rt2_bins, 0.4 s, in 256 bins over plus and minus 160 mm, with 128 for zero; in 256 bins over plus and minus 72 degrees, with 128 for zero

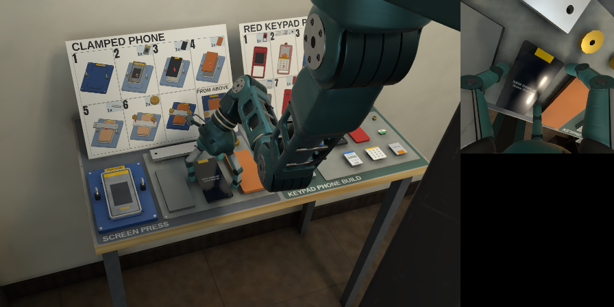R 441 -137 6, 0 0 -100, -39 -92 0, 106, tips 0 -62 153, 53 31 152, -53 31 153. Base. Camera -151 439 818, 51 -54 -67, -68 -73 7

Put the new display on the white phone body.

0 128 128 128 128 128 128 93 128 132 128 123 125 128 132 125 128 128 128 128
